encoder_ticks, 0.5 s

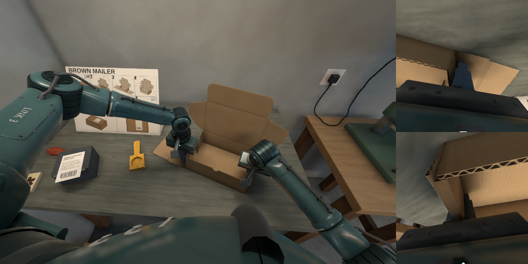R joints 31 16 -50 92 17 -89 56, 491 -91 25, 34 -5 -94, 14 99 0, 10. L joints 83 34 -116 88 85 -60 49, 471 182 32, 0 0 -100, 14 99 0, 0. Torso joints 379. Base. Head 15 46. Camera 107 21 588, 67 18 -72, 26 -96 0
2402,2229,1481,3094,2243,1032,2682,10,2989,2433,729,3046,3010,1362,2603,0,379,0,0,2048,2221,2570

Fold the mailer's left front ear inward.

2398,2232,1480,3095,2247,1042,2675,7,2988,2339,731,3038,3005,1353,2692,0,379,0,0,2048,2221,2570
